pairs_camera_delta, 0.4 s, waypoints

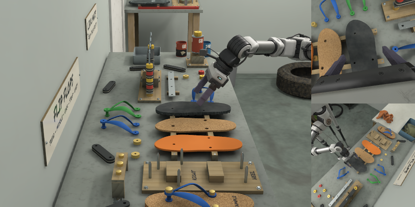R 154 -28 1740, -59 75 30, -1 -38 92, 110. Camera 711, 0 -93 -38

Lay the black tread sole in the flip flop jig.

position x=-6 y=+42 z=+12 rotation rx=-0.5 ry=+0.2 rz=-0.5
